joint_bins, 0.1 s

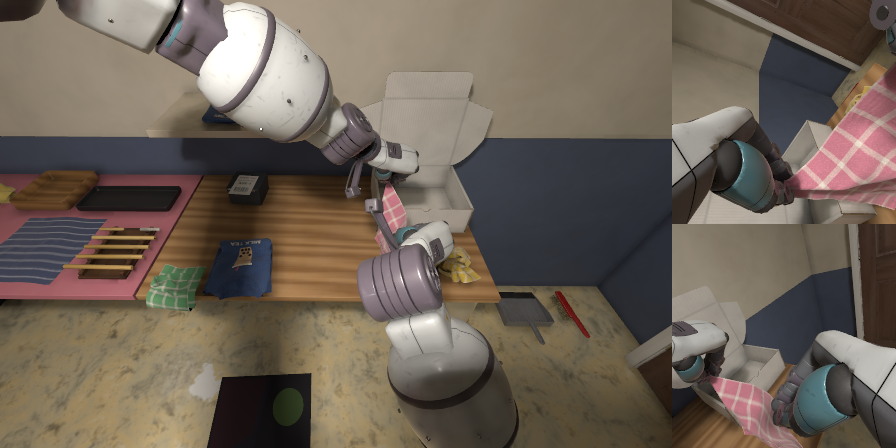R joints 27 11 -28 138 -33 -104 101, 594 -134 1066, 71 23 -66, 31 -95 0, 0, tips 21 51 154, 30 63 155, 6 58 154. L joints 134 10 -139 95 8 -11 76, 796 -135 1069, 59 -1 -81, -12 99 -9, 0, tips 19 -49 154, 30 -63 155, 6 -61 155. Torso joints 524. Base. Head 0 43. Camera 165 -1 1504, 73 0 -68, 0 -100 0

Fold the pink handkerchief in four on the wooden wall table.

128 128 128 128 128 128 128 1 128 128 128 128 128 128 128 128 128 128 128 128 128 128 128 128 0 128 128 128 128 128 128 128 128 128 128 128 140 128 128 128
